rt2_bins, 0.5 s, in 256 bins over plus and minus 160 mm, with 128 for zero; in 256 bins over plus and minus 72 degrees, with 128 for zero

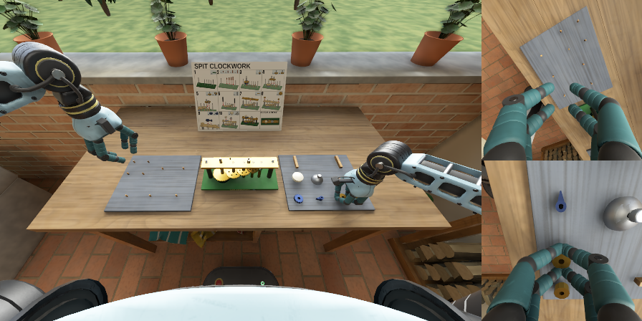R 374 -361 27, 0 0 -100, 100 1 0, 0, tips 19 -3 130, 19 4 130, -19 3 130, -19 -3 130. L 425 333 211, 0 0 -100, 89 -46 0, 21, tips 19 19 131, 19 -18 131, -19 -19 131, -19 18 131. Base. Head 0 52. Camera 128 0 552, 61 0 -79, 0 -100 0

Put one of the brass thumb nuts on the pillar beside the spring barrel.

0 131 144 170 128 128 122 255 128 128 128 128 128 128 128 128 128 128 128 128 128 128 128 128 128 128 205 128 128 128 128 128 128 128 128 128 128 128 128 128 128 128 128 128
